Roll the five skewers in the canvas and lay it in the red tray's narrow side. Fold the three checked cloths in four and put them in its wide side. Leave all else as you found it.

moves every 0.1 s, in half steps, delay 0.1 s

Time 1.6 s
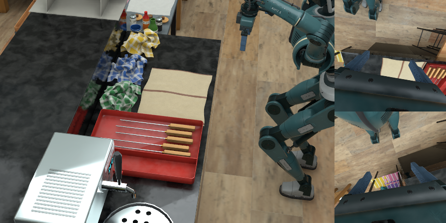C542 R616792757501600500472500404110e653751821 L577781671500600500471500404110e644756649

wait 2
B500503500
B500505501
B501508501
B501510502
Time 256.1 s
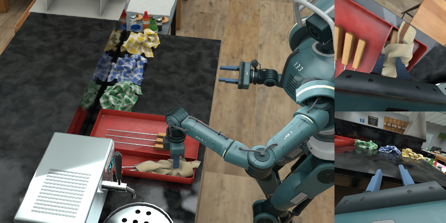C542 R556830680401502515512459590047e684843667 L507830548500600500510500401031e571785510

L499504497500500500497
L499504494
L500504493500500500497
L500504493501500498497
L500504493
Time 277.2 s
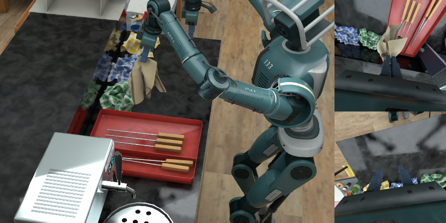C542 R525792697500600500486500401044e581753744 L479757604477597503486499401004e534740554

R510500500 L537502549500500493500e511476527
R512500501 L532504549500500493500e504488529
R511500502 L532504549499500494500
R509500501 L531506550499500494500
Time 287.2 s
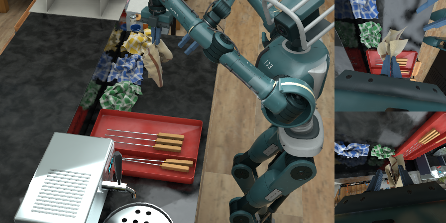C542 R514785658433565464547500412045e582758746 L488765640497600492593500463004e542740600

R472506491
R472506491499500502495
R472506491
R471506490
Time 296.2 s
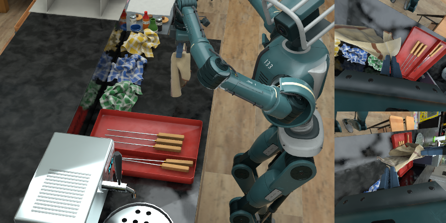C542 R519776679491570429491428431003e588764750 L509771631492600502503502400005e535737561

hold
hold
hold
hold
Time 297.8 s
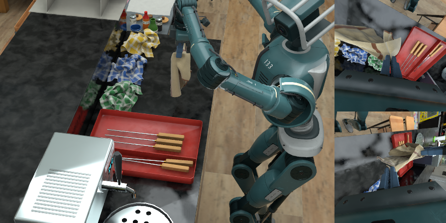C542 R519776679491570429491428431003e588764750 L509771631492600502503502400005e535737561

hold
hold
hold
hold
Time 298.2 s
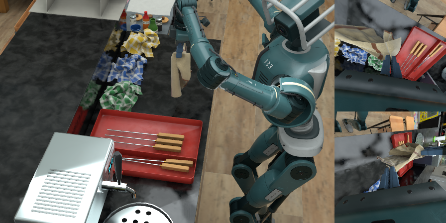C542 R519776679491570429491428431003e588764750 L509771631492600502503502400005e535737561

R528496509503508495500 L529500493496500499500
R555492511503514488500 L560500497495502497500
R569490513502516487500 L572498501495504497500
R564492512502516487500 L568500500496504495500e509486497
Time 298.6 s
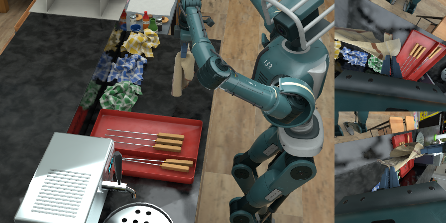C542 R525775680490570430485429431003e592764752 L516771631493600502501502400005e536736560

R555496511502514487500 L560502500496502495500
R550498508502514487500 L556500499496502495500
R545498509503514485500 L549500499496504495500
R538498511502514487500 L542500502496504495500
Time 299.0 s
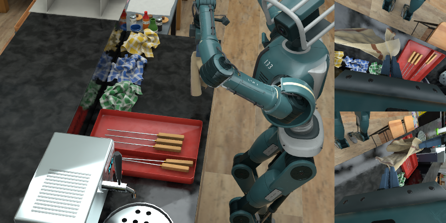C542 R538774681490571430471431434003e602766755 L530771633496600501498501400005e537734560

R527500511502516487500 L532500503496504495500
R518502512502516487500 L526502501496504495500
R511506512503516485500 L517508500496504495500
R508512513503518485500 L512516501497506498500
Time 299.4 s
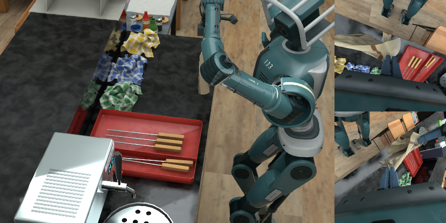C542 R544773682490572431458435437003e607767756 L537771635499600501495501400005e538733561

R505520513503518485500 L509528501497506501500
R503526514503518485500 L509538501497506501500
R501532513501518484500 L506546499496506499500
R502538511501520484500 L504550498496506499500
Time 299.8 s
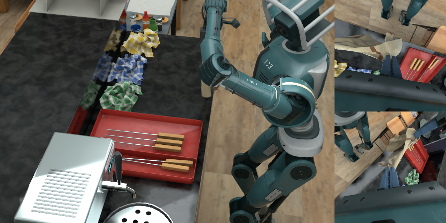C542 R546777683491574433443441443003e609768756 L540777636500600502490502400005e536736562

R502538511503520485500 L502552497497506501500e491516499
R499538512503518485500 L501550496497504501500
R493538510503516488500 L496546495
R485538512504512491500 L489546495496502502500
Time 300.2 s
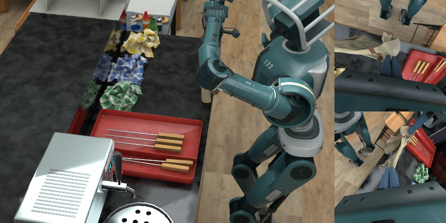C542 R546785684491574434430448451002e612770757 L540787637500600502486502401005e534740562

R477540513503510492500 L479546498
R469542513503512492500 L472546498496500502500
R460544516503512492500e482496498 L464546500497500505500
R453544516503510495500 L457546500
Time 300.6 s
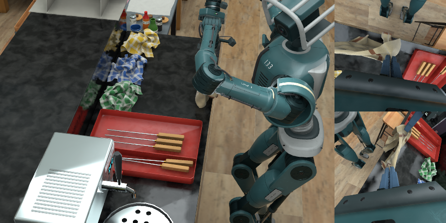C542 R542794685492575434423453457002e610772757 L537797638499600502486502401005e531744562

R447544517503510495500 L453546502
R444546518503512492500 L451546501496500502500
R443544519504512493500 L448546501497500505500
R444544518504512493500 L448544501e494518508
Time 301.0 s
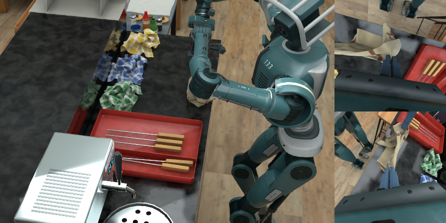C542 R531804686492575434418458462002e603771756 L527807640496600502485502401005e529750563

R447542517503512495500 L451540501497498505500
R449540518503510495500 L454538500
R449538518503508495500e462498489 L455536498497500505500
R450538517505506496500 L455534498497500505500
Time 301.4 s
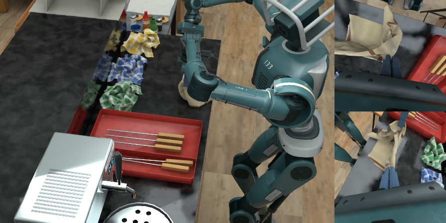C542 R520813688492576435413462467002e594773754 L517815641494600503486502401005e527755565

R452536518507506497500 L455534498497500505500
R452538518506506499500 L454534500497500508500
R449536518506506499500 L454534500
R449534518507506497500 L453532497496498507500
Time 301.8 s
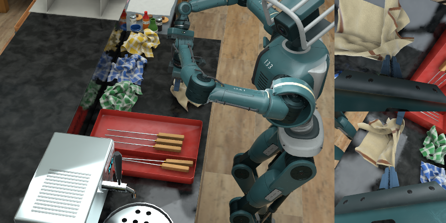C542 R510820689492576436411465470002e585773750 L507822643490599504485502401005e526759568

R452532518507506497500 L453528497497498508500
R454530517506506499500 L458526498498500506500
R457526517506506499500 L461522497497500505500
R460522516506506499500 L463518497496498507500
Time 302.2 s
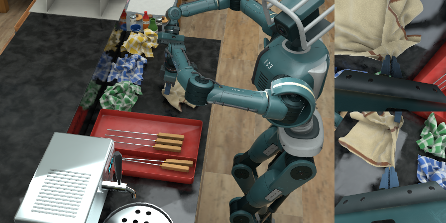C542 R500827691492577437410468472002e576776745 L498828644485599504485502401005e525763570

R464520517e474500482 L466516496497498505500e501504513
R470518516 L469514496497500505500
R472514517504504501500 L472510495
R473514515 L473510494496498502500
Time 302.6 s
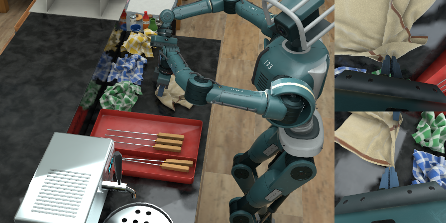C542 R493831692492578438409469473002e570777741 L491831645482598505485502401005e525765573

R475512515 L476510493498498503500
R478510514 L480506494
R487506513 L486504493496498502500
hold
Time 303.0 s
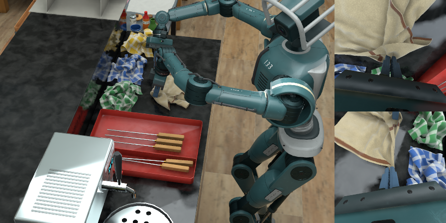C542 R488834692492578438409469473002e566779737 L486833646480598505485502401005e525767574

L497502491
hold
L497502491494498501510
L498502496494498501508
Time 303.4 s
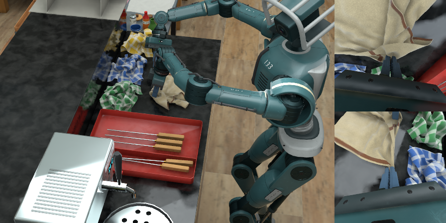C542 R487834692492578438409469473002e566779737 L486833646480598505485502401005e525767575

L500500500497498501518
L502500511
L502500511
hold
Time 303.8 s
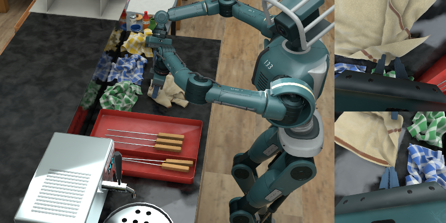C542 R487834694491579439409469474002e566779737 L486833647479598504486501401025e525767576

hold
hold
L500482500500500500505
L499464502500500500510
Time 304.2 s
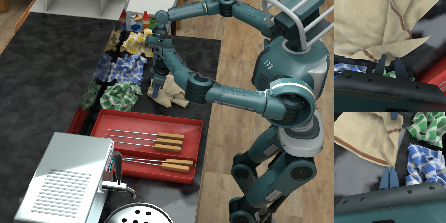C542 R487834694491579439409469474002e566779737 L486833647479598503486500401025e526767577

L500458500
L500464500
L501470496498500496500e504480501
L502472489499500494500
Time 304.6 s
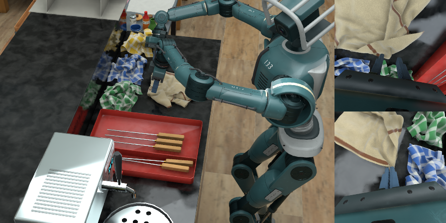C542 R487834694491579439409469474002e566779737 L486824647480598503486500401035e526764576

L504474481499500494500
L503476471499500494503
L505478460497500493500
L507482454498500492500
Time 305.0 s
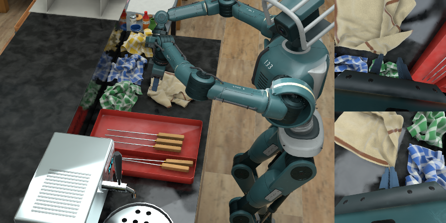C542 R487834694491579439409469474002e566779737 L487819642484599502486500401038e526760573

L507484447500500493500
L507486440499500494500
L507490432497500493500e506486441
L507492432497500493503e508490442
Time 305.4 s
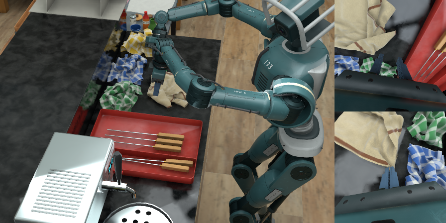C542 R487834694491579439409469474002e566779737 L489815630489599502486500401038e527759562

L506496458
L502500487499500497500
hold
hold
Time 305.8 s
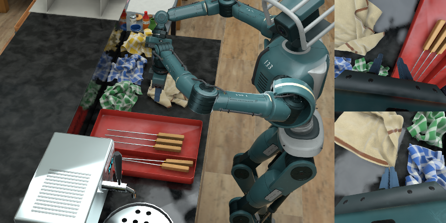C542 R487834694491579439409469474002e566779737 L490814622491600501486500401041e528757554

hold
hold
L508506510500514500500
L516514518498530499503
L520518523498536496500
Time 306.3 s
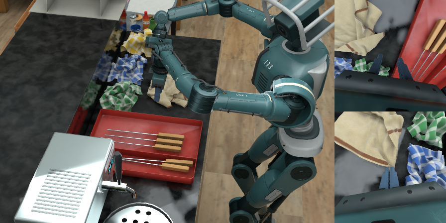C542 R487834694491579439409469474002e566779737 L490815623492600501482500402041e528758555

L519518522498534496500
L516516518498534496500
L518516517498534499503
L516518516498534499500
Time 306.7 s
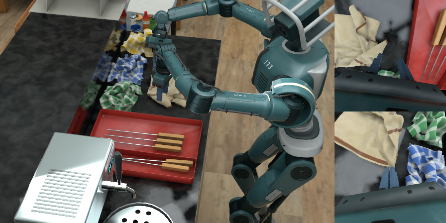C542 R487834694491579439409469474002e566779737 L494819628495600502456499410044e526761558

L514518515498534496500e497506515
L513518513498534496500e498504513
L511518512498534496504
L509520511498534496500
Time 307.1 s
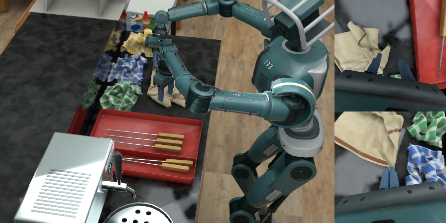C542 R487834694491579439409469474002e566779737 L498823631497600502434499425047e526762560

L507518507498534499500
L505518506498534499500
L505518503498532496500
L502520501499518497500
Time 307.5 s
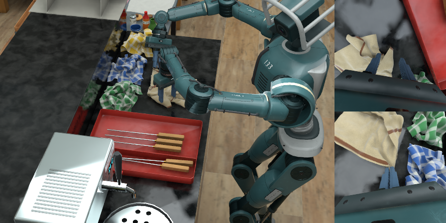C542 R487834694491579439409469474002e566779737 L499827633499600501417500445051e525766562

L499520502500506500500
L500520500
L502520501
L500520500
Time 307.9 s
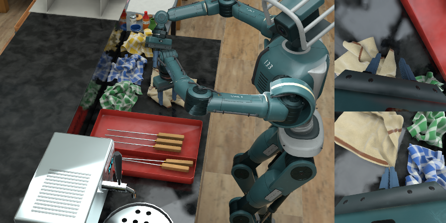C542 R487834694491579439409469474002e566779737 L499831633500600500412500452051e525768563

L500518500
L500520500e500502500
L500520500
L500512500
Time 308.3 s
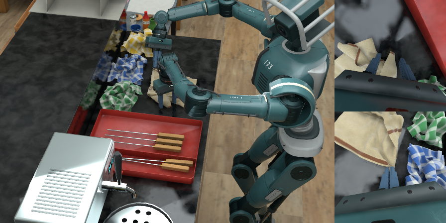C542 R487834694491579439409469474002e566779737 L500836633500600500412500452051e525770563

hold
hold
L499498497
L501492496500500500495
L501492496
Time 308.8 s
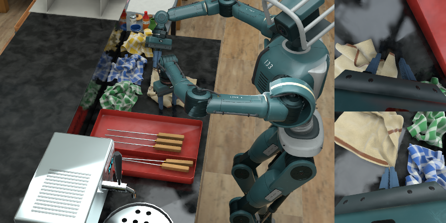C542 R487834694491579439409469474002e566779737 L500837633500600500412500452051e525770563

L499496497500500500495
L500500500500500500494
hold
L500500500500500500495
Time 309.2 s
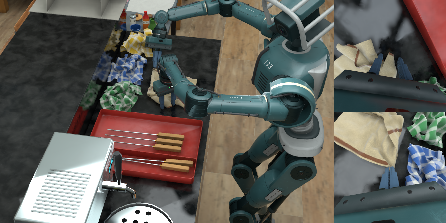C542 R487834694491579439409469474002e566779737 L500836633500600500412500452040e525770563

hold
L500500500500500500495
hold
L500500500500500500495
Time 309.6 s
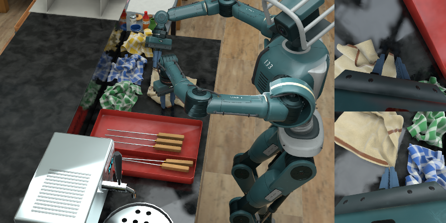C542 R487834694491579439409469474002e566779737 L500836633500600501412500452030e525770563

hold
L500500500500500500495
hold
hold
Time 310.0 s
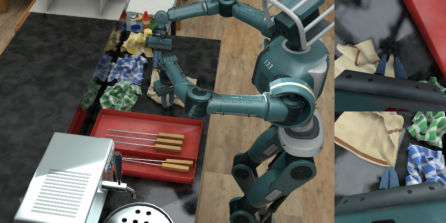C542 R487834694491579439409469474002e566779737 L500836633500600501412500452020e525770563

hold
L500500500500500500495
hold
L500500500500500500495
hold
